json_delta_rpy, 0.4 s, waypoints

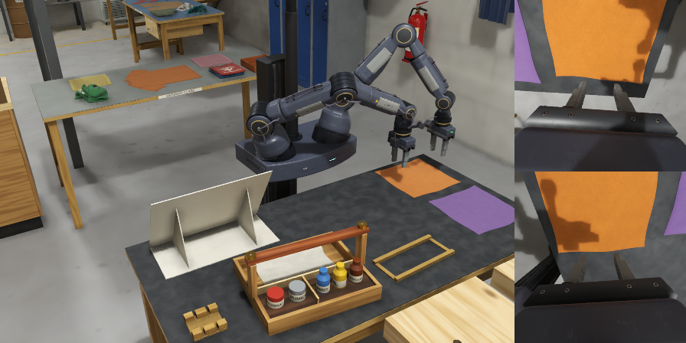R 332 284 103, 0 0 -100, 100 -8 0, 50. L 348 492 100, 0 -1 -100, -100 8 0, 50. Base. Camera 1599 -1103 1060, -76 43 -48, 51 86 -4

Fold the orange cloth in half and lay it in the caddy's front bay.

{"right": {"position": {"x": -0.4, "y": -0.5, "z": -88.9}}, "left": {"position": {"x": -0.8, "y": -0.5, "z": -84.6}, "rotation": {"roll": 0.4, "pitch": 0.3, "yaw": 0.0}}, "base": {"forward": 0.0, "left": -0.3, "turn_left": 0.0}}
